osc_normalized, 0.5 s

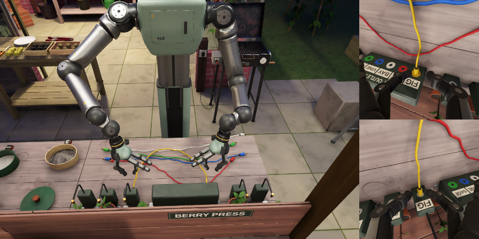R 577 -220 106, 33 24 -91, 1 97 26, 27, tips 0 -23 145, 23 102 129, 0 22 147, -23 101 131. L 568 171 109, 38 -26 -89, 0 96 -28, 28, tips 0 23 145, 23 -103 129, 0 -23 147, -23 -103 129. Base. Camera 1210 1 1037, -73 2 -69, 3 100 -1

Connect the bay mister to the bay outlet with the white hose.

[-0.265, -0.100, 0.048, -0.068, 0.057, -0.481, 0.57, 0.000, 0.000, 0.000, 0.000, 0.000, 0.000, 0.000, 0.000, 0.000, 0.000, 0.000, 0.000, -0.373, 0.239, 0.034, -0.141, -0.066, 0.542, 0.54, 0.000, 0.000, 0.000, 0.000, 0.000, 0.000, 0.000, 0.000, 0.000, 0.000, 0.000, 0.000, 0.000, 0.000, 0.000]
